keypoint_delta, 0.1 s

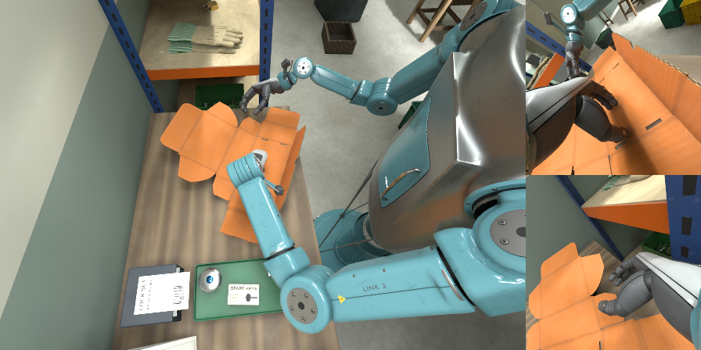R -29 627 615, -47 38 -79, -72 34 60, 44, tips 15 18 124, 21 77 125, 4 77 125. L -3 666 377, -7 100 2, -22 0 -98, 51, tips 14 -14 125, 22 -78 125, 4 -80 126. Base. Camera 684, 2 87 49, 100 -2 0

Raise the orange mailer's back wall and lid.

R487513483509497493494504506t500494500i500505500m500505500 L514514497475495506470496498t501497500i500500500m500501500 B500500500
